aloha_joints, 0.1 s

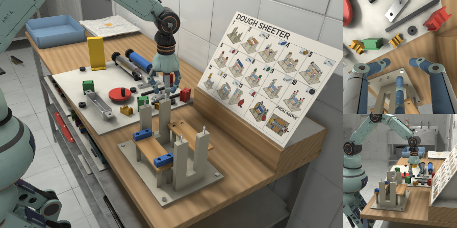R joints 17 32 86 1 55 37, 518 -169 111, -1 -2 -100, 57 -82 1, 48, tips 0 -32 147, 28 16 147, -28 16 147. Torso joints 280. Base. Camera 13 -978 660, 46 69 -56, 84 -54 2
[0.301, 0.557, 1.507, 0.019, 0.956, 0.650, 0.34, 0.000, -0.032, 0.147, 0.028, 0.016, 0.147, -0.028, 0.016, 0.147, 0.280, 0.000, 0.000, 0.000]

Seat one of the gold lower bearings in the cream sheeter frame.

[0.249, 0.606, 1.524, 0.031, 0.886, 0.972, 0.34, 0.000, -0.033, 0.147, 0.028, 0.016, 0.147, -0.028, 0.016, 0.147, 0.280, 0.000, 0.000, 0.000]
